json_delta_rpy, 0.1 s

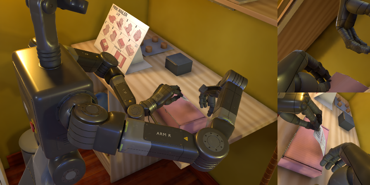R 548 -138 1063, 0 0 -100, 27 96 0, 40, tips 15 19 124, 21 74 126, 4 74 125, -13 75 121, -27 77 109. L 511 -4 1059, 90 15 -40, -41 4 -91, 0, tips 15 -41 124, 23 -52 125, 5 -51 126, -10 -43 56, -22 -42 51. Base. Camera -185 -773 1797, 44 69 -58, 86 -51 4

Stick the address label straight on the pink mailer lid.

{"left": {"position": {"x": -0.4, "y": 0.1, "z": -0.3}, "rotation": {"roll": 0.3, "pitch": -0.1, "yaw": -0.1}}}
